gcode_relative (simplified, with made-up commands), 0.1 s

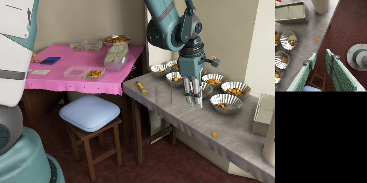R 725 41 904, 20 -2 -98, -91 -38 -17, 39. Camera 44 -505 1412, 51 71 -48, 79 -60 -5

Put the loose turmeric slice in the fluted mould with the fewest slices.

G91 G1 X7.1 Y-2.9 Z-8.2 A0.8 B0.6 C-3.6 S38.9
